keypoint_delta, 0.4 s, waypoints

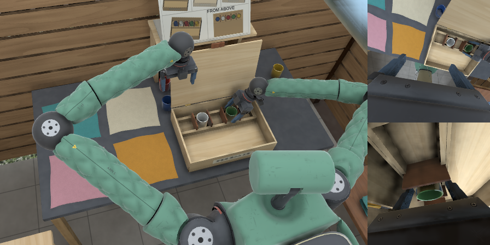R 333 1397 996, -48 87 -15, 29 0 -96, 80. L 50 1046 875, 0 100 0, 94 0 35, 110. Base. Camera 1450, 6 83 55, 100 -7 0

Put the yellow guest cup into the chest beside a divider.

R510452501500500500500501500 L500500500500500500500500500 B500500500
